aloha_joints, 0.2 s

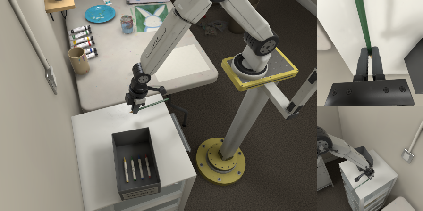R joints 1 39 108 3 22 -10, 583 -8 54, 21 2 -98, -10 100 0, 7. Camera 670 530 815, -19 -56 -81, -95 32 0
[0.026, 0.677, 1.880, 0.059, 0.378, -0.177, 0.10]

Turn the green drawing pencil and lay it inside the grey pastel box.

[-0.028, 0.597, 1.849, 0.126, 0.497, -0.396, 0.00]
